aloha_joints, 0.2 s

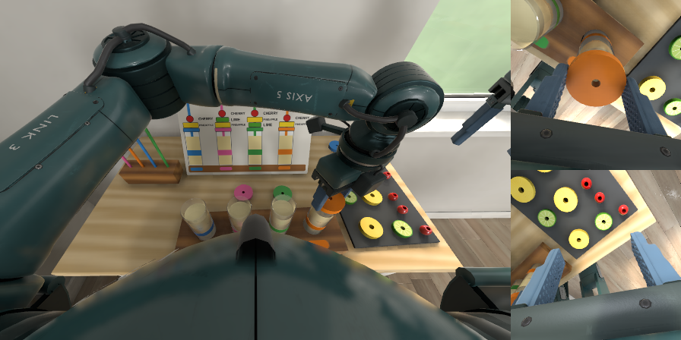R joints 111 84 -82 112 -76 116 -123, 337 -413 270, 0 0 -100, -43 -90 0, 72. L joints 101 -13 -88 91 -79 89 -50, 287 -154 167, 0 1 -100, 43 -90 -1, 58. Torso joints 426. Base. Head 0 50. Camera 106 0 470, 64 0 -77, 0 -100 0
[1.757, -0.223, -1.543, 1.597, -1.387, 1.558, -0.877, 0.52, 1.933, 1.464, -1.424, 1.952, -1.331, 2.025, -2.155, 0.65, 0.426, 0.000, 0.000, 0.000, 0.002, 0.872]

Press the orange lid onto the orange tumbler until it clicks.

[1.749, -0.224, -1.571, 1.603, -1.397, 1.532, -0.875, 0.44, 1.930, 1.467, -1.427, 1.956, -1.333, 2.019, -2.156, 0.65, 0.428, 0.000, 0.000, 0.000, 0.001, 0.871]
